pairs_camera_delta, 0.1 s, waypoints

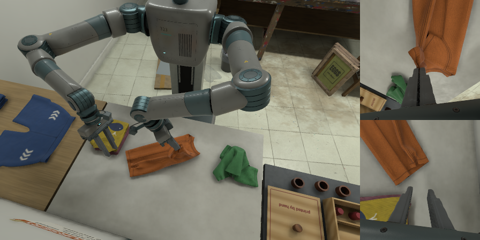R -304 132 826, 19 78 59, -46 60 -65, 34. L -17 112 804, 41 57 71, -35 -63 70, 2. Base. Camera 875, -2 -52 -85

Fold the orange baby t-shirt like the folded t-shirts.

R: position x=-14 y=-1 z=-4 rotation rx=+5.5 ry=+8.0 rz=+6.1 | L: position x=-3 y=-11 z=+22 rotation rx=-6.6 ry=+1.5 rz=-5.8 grip=-2 | base forward=+0 left=+0 turn_left=+0.0
